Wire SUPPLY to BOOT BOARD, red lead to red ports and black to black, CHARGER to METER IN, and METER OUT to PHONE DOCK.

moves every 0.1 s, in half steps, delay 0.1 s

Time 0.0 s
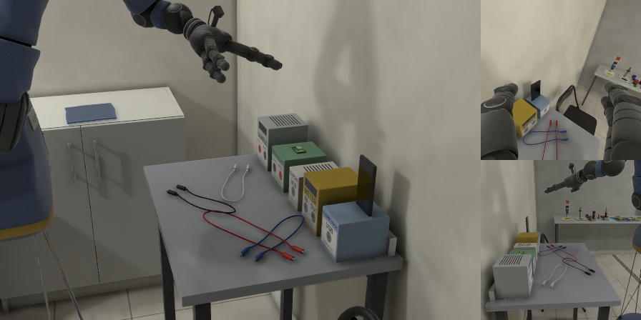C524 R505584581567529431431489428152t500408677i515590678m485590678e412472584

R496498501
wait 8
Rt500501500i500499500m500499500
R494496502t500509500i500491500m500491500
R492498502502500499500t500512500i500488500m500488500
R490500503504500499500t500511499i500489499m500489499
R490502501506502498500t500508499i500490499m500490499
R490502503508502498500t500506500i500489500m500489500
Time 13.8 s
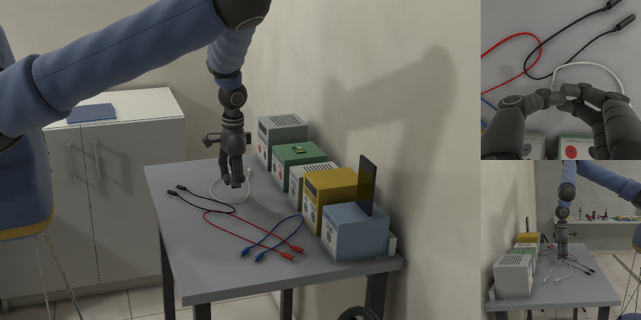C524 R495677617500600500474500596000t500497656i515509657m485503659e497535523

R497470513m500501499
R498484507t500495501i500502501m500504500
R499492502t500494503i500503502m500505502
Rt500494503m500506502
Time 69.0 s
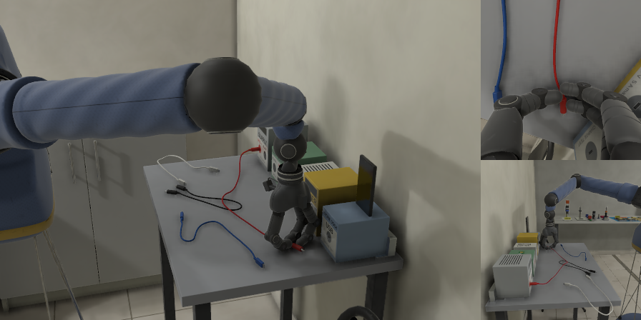C524 R531690556503600496578500562000t500491658i515507659m485520660e491563466

R496496499i500494498m500496498
R496488499t500506497
R495474504499500498500t500506496
R494458510501500496500t500507496i500493497m500496499
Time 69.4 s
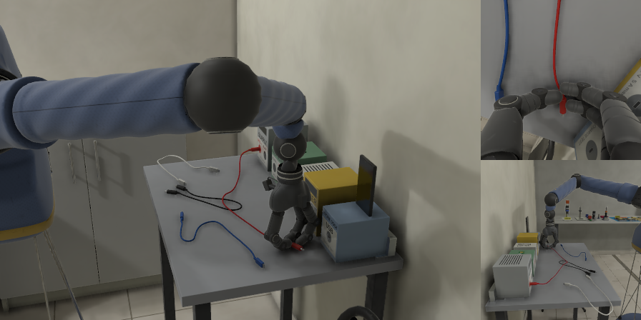C524 R530689556503600496578500562000t500491659i515507660m485519659e491563466

R487448528506496490500t500507495m500495498e489478491
R477446552509492481500t500508495i500492496e489478491
R469450577511480474500e496484499
R463460591511468472500m500495498e504488513
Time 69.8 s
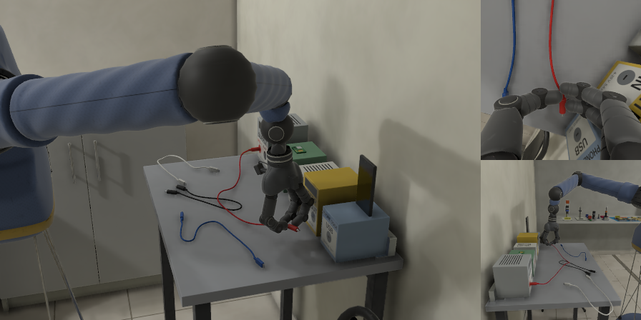C524 R528678564514599501575489565000t500491659i515507660m485518659e489558465

R463470599507458473500e512482534
R464480601501452475500t500510493i500491495m500494497e521484552
R465488605495450481500i500490495m500494497e530486573
R465492605490448488500t500511493m500493497e532484587
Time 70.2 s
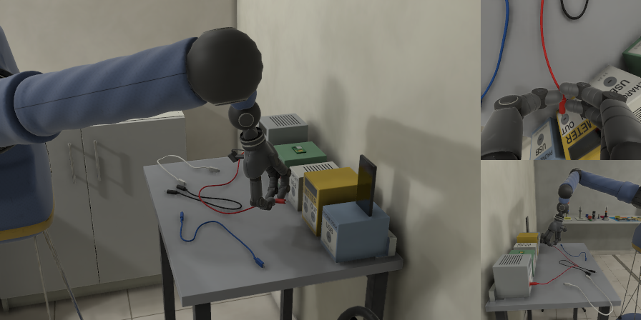C524 R521673585530595511547475585000t500491658i515507660m485518659e492554473

R469496606487448497500e532482599
R473500605484450502500t500508495i500492496m500496498e530484608
R477504606482450509500e528490615
R481508605480452518500e523496622
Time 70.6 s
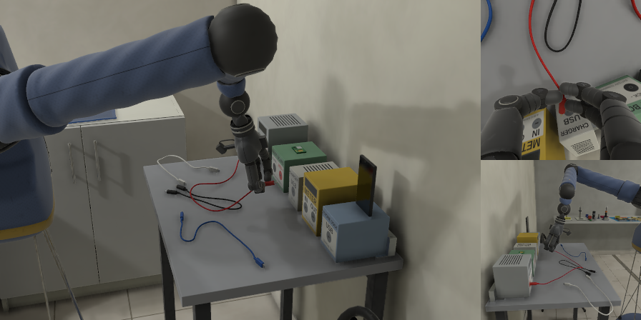C524 R514673608527596511512485598000t500491659i515507660m485517659e499549496

R492512598481460522500e520504619
R503516586484472523500t500510493i500490495m500494497e518512609
R513518563488484518500t500510494i500491496
R518516536494494510500t500509495i500492496m500495498
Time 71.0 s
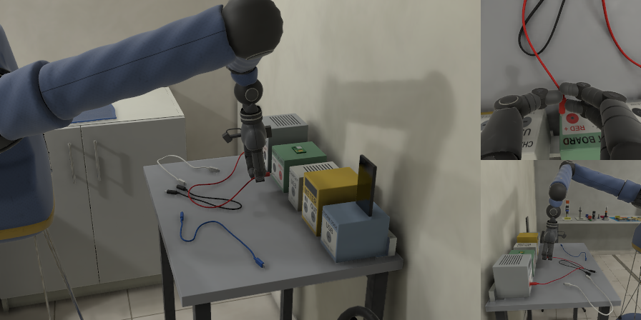C524 R513677627510599503487498599000t500491659i515507660m485518659e503548522

R515508517499498504500
hold
R499498502t500509494
R498498501
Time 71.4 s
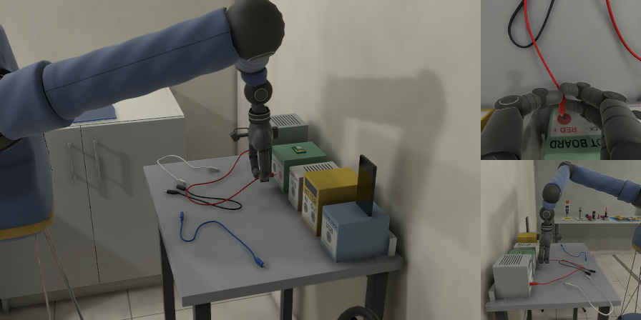C524 R516679630506600502485499599000t500492659i515507660m485518659e504550529

hold
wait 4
R496496499
hold
hold
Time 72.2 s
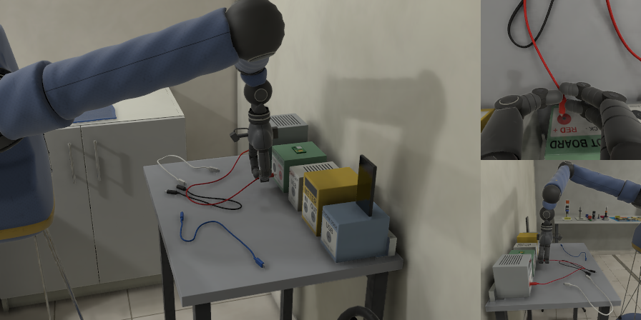C524 R516679630506600502485499599000t500492659i515507660m485518659e504550528

R498498501
R502500501498492501500
R507502502498484501500i500491496
R507502502498480501500
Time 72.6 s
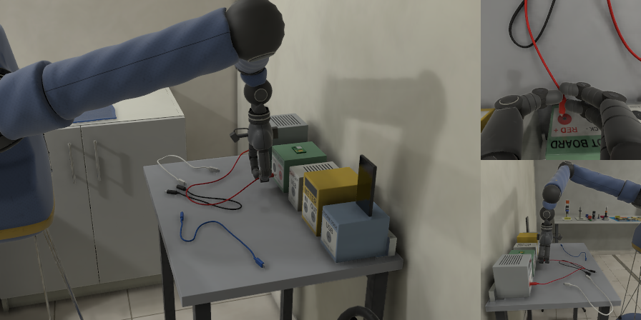C524 R516679630506600502483499599000t500492659i515507660m485518659e504550529

R506500500499482502500
R507498502
R507498502
R505498503
